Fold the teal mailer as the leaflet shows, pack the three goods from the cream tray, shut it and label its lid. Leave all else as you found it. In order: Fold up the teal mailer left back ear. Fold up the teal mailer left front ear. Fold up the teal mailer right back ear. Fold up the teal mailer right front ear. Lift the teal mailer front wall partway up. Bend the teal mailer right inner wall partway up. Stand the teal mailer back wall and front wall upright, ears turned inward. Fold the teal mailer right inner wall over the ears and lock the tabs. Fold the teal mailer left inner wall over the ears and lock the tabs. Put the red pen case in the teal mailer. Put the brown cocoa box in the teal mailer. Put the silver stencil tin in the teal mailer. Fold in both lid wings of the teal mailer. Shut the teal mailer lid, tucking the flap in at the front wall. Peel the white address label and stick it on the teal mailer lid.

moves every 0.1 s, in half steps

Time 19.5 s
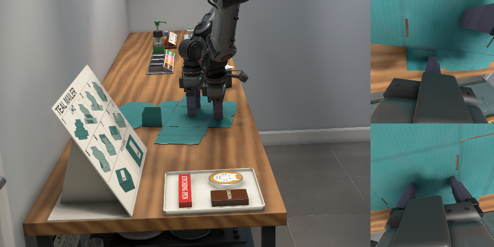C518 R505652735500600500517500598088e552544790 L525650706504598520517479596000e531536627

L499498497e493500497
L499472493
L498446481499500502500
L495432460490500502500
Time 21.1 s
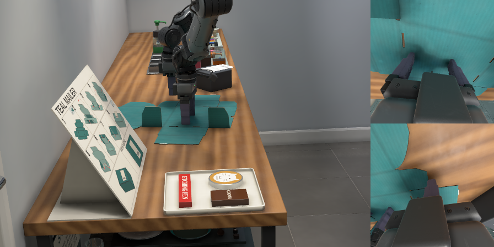C518 R485649775500600500517500598000e556541799 L500652713500600500517500598088e520544642

L501516498
R501502503500500500500
hold
hold
hold
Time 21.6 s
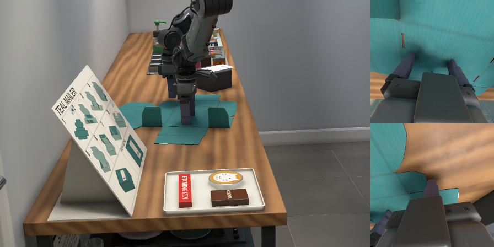C518 R485650776500600500517500598000e554542799 L500652713500600500517500598088e520544643

R502514501
R504526500
R502518496500502500500
R500504496
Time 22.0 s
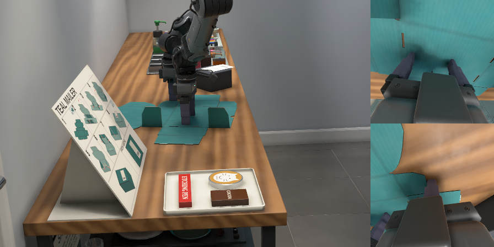C518 R485653775500600500518500598000e553542798 L500652713500600500517500598088e520544643

R498502495
R497500492
R498494490
R498484495
